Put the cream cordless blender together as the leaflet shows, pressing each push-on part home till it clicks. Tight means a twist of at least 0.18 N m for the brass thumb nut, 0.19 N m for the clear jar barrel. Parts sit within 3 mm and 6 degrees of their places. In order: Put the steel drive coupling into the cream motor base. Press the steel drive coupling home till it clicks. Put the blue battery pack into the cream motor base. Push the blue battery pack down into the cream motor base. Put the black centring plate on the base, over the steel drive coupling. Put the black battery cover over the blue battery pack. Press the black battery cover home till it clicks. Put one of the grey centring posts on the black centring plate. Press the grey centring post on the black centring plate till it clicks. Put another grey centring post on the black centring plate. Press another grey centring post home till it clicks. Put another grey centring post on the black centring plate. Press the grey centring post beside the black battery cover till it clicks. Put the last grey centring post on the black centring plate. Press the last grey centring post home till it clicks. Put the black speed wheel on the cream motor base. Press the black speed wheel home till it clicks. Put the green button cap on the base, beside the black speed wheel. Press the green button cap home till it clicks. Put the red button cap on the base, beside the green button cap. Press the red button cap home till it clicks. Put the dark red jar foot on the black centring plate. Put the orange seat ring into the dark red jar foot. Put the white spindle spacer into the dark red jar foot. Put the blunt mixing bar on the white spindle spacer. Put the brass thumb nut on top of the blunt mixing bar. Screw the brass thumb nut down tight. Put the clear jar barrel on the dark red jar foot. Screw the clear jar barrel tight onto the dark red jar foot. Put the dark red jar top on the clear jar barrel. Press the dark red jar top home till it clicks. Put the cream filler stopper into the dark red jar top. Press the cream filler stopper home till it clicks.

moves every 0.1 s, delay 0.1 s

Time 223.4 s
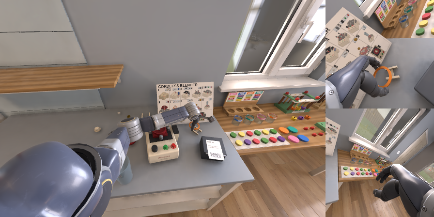C539 R626577289519594529552466578026t515526625i524568626m506567625r490540566l479539560e619597205 L550641384501600500453501412064t515493624i524414625m506414625r490459557l479460552e465595333 E530539

L459470488499499500500e463496500
L458473486
L456476484499499501500r500498499l500499499
L454478483
L453481483500501500500e461501486
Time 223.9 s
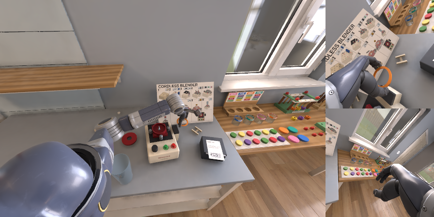C539 R626577289519594529552466578026t515526625i524568626m506567625r490540566l479539560e619597205 L528625377500600500455500411064t515493624i524414625m506414625r490458556l478459551e444594331 E530539

L453484483500502500500e461500483
L452486484e462502479
L452489485499502500500e463504475
L458494488
L466499491
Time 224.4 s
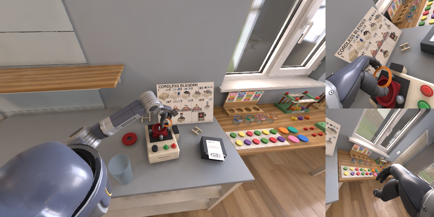C539 R626577289519594529552466578026t515526625i524568626m506567625r490540566l479539560e619597205 L502618368501600500452501412064t515493624i524414625m506414625r490457556l478458550e423596319 E530539

L479506495
L491510497
L497507499500500501500
L499502500
hold
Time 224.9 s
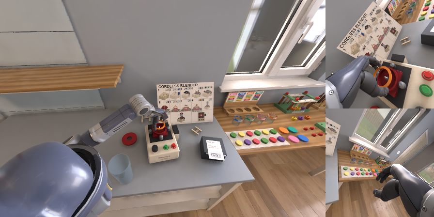C539 R626577289519594529552466578026t515526625i524568626m506567625r490540566l479539560e619597205 L494621366500600500452500412064t515493624i524414625m506414625r490457556l478458550e416599311 E530539

hold
L501500498502500504500
L503502497505500508500
L504503497506500511500
L504503497506499512500e509488517
L503503497506499513500
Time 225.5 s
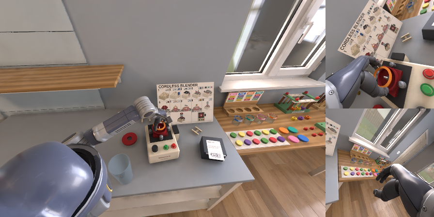C539 R626577289519594529552466578026t515526625i524568626m506567625r490540566l479539560e619597205 L495622366489599505452500412064t515493624i524414625m506414625r490457556l478458550e418597315 E530539

L502503498506500512500
L501505498505500510500
L501507498504500507500
L500507499
L499505499
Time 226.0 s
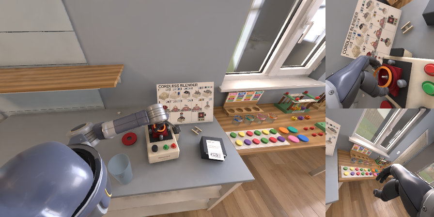C539 R626577289519594529552466578026t515526625i524568626m506567625r490540566l479539560e619597205 L496624366470594515453499412064t515493624i524414625m506414625r490457556l478458550e423593321 E530539

L499502499500500500500
hold
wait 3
L500500499
hold
hold
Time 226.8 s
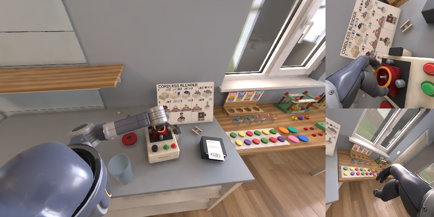C539 R626577289519594529552466578026t515526625i524568626m506567625r490540566l479539560e619597205 L496626366469594515453499412064t515493624i524414625m506414625r490457556l478458550e423593321 E530539

hold
Lt501492500i499504500m500503500
Lt499500500i500501500m500501500
Lt500501500i500498500m500498500
L499498500t500502500i500497500m500497500
L499495500t500503500i500496500m500496500
L500491499t500507500i500492500m500493500r500501502l500501501
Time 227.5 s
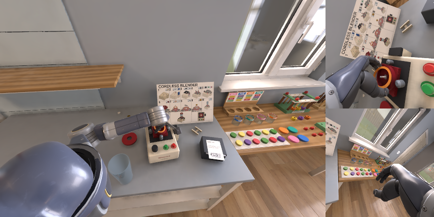C539 R626577289519594529552466578026t515526625i524568626m506567625r490540566l479539560e619597205 L496626366469594515453499412068t515496624i524412625m506412625r490457556l478458550e423593321 E530539

L500484498t500507500m500493500r500503503l501502505
L499480499i500495500r500502506l500501504
L499486499r500501504l501502504
Lm500499500l500501504
Lr500500502l501501504
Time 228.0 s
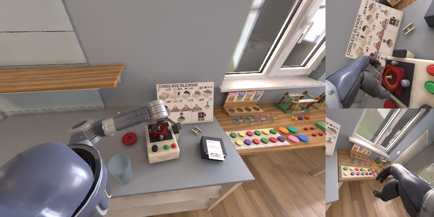C539 R626577289519594529552466578026t515526625i524568626m506567625r490540566l479539560e619597205 L496619365469594515453499412084t515503624i524404625m506404625r490459561l478460555e424591323 E530539

Lr500500502
L499498500t500499500r500500502
L497487500500499498500r500500502l500500501e497493502
L494476500501499495500r500500502e493490500
L486468502502498490500r500500502
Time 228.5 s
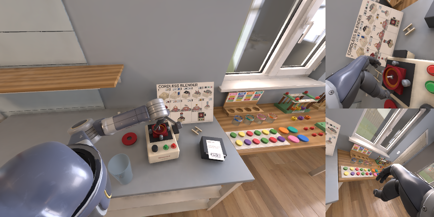C539 R626577289519594529552466578026t515526625i524568626m506567625r490540566l479539560e619597205 L496616366470594515453499412084t515503624i524404625m506404625r490459564l479461559e423589324 E530539

L479464504502496485500
L477465504502496483500
L479468504502496484500
L481471503502497486500e485505483
L484475503502497488500e488503486
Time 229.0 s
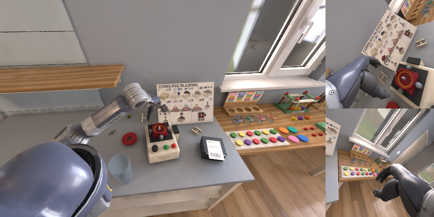C539 R626577289519594529552466578026t515526625i524568626m506567625r490540566l479539560e619597205 L487598368494598518461514409084t515502624i524404625m506404625r490459566l479461559e414591315 E530539

L487481502502498492500e492502490
L491486501501499495500
L495492500
hold
L500499499501500500500
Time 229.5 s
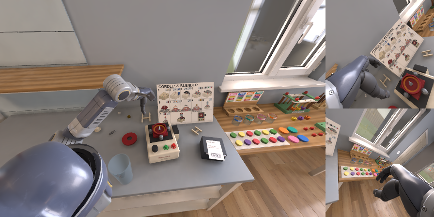C539 R626577289519594529552466578026t515526625i524568626m506567625r490540566l479539560e619597205 L481589369508598520466522409084t515502624i524404625m506404625r490459566l479461559e410591310 E530539

L500500499
L499500499
B499501499
B495506490
B486515473
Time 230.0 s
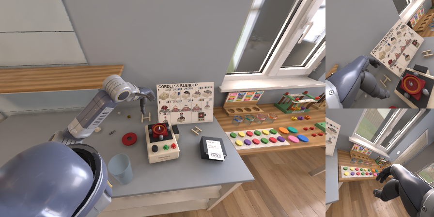C539 R626577289519594529552466578026t515526625i524568626m506567625r490540566l479539560e619597205 L481589369508597521466522409084t515502624i524404625m506404625r490459566l479461559e410592310 E530539

B477526456
B471533445
B470535441
B472533445
B477526455
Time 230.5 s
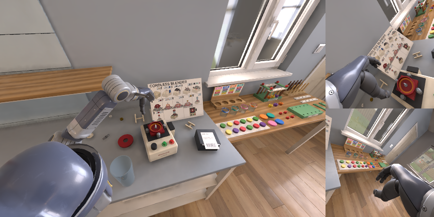C539 R625577289519594529552465578026t515526625i524568626m506567625r490540566l479539560e619597206 L481589369508597521466523409084t515502624i524404625m506404625r490459566l479461559e410592310 E530539

B485516471
hold
hold
hold
hold
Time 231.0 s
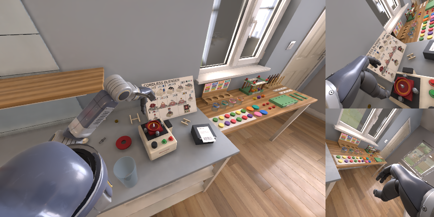C539 R626577290519594529552466578026t515526625i524568626m506567625r490540566l479539560e620597205 L482589369508597521466523409084t515502624i524404625m506404625r490459566l479461559e411592311 E530539

hold
hold
hold
hold
hold
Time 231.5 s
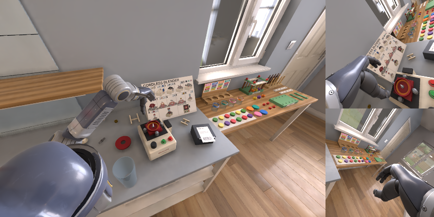C539 R626577289519594529552466578026t515526625i524568626m506567625r490540566l479539560e619597205 L481589369508597521466523409084t515502624i524404625m506404625r490459566l479461559e410592310 E530539

hold
hold
R499504498e500505500 L499504498e500505500
R499511498e500512500 L499511499e500512500
R500518499e500518501 L499518499e501518500
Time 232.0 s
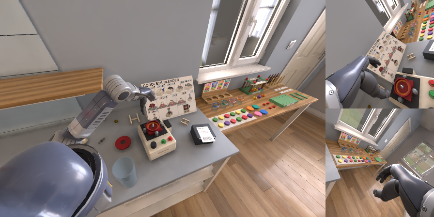C539 R626577289519594529552466578026t515526625i524568626m506567625r490540566l479539560e619597205 L481589369508597521466523409084t515502624i524404625m506404625r490459566l479461559e410592310 E530539

R500523500e498523500 L500523499e501523499
R500525500e497525499 L500524499e501524498
R499521499e499522500 L500521499e500521499
R499518498e501519501 L499518499e500519501
R500518498e501519500 L499519499e500520501
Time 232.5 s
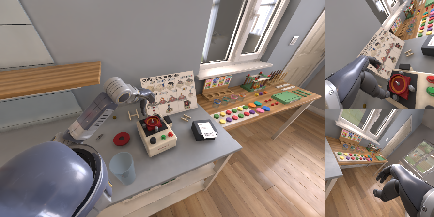C539 R626579289519594529552466578026t515526625i524568626m506567625r490540566l479539560e618599205 L481591369508597521466523409084t515502624i524404625m506404625r490459566l479461559e410593309 E530539

R500520499e500520500 L500520499e500520501
R500520499e500520501 L500520499e500520501
R499519499e501520501 L499519499e501520501
R499517499e502517501 L499517499e500518502
R500512499e504512502 L500511499e500513504
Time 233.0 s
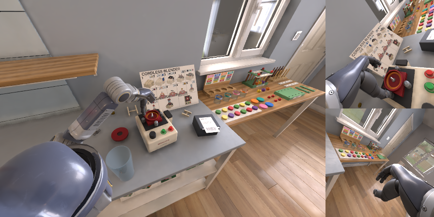C539 R626579289519594529552466578026t515526625i524568626m506567625r490540566l479539560e618599205 L481591369508597521466523409084t515502624i524404625m506404625r490459566l479461559e410593309 E530539

L500504499
hold
hold
hold
R499500499
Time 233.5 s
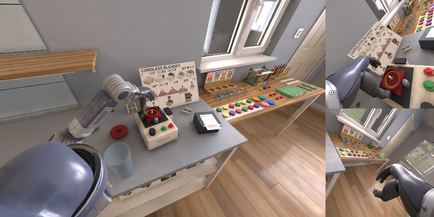C539 R626577289519594529552466578026t515526625i524568626m506567625r490540566l479539560e619597205 L481589369508597521466523409084t515502624i524404625m506404625r490459566l479461559e410592310 E530539

Li499500500
Lt500501500i498498500m500506500
Lt500504500i496495500m499527492
Lt500507499i494493499m499547471
Lt500508499i493493498m500543455
Lt500506499m501524463
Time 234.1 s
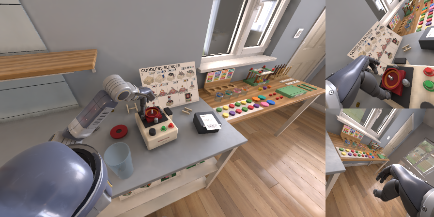C539 R626577289519594529552466578026t515526625i524568626m506567625r490540566l479539560e619597205 L481589369508597521466522409072t515507624i519397625m505443607r490459566l479461559e410592310 E530539

hold
Lm500502493
Lm500500495
hold
hold
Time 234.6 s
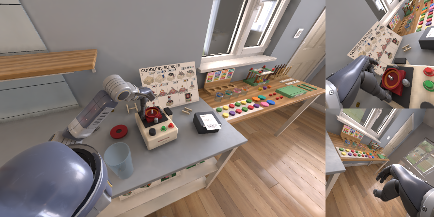C539 R626577289519594529552466578026t515526625i524568626m506567625r490540566l479539560e619597205 L481589369508597521466523409072t515512623i515394624m506457576r490459566l479461559e410592310 E530539

hold
L487501504500496500500t500498500i500504501
L473503511500492500500t500490501i500516501
L460508517501486500500t500485501i500517498
L450514521502481499500t500485497i500514493e491513477
L448519522504478499500t500487491i501513483e493515476
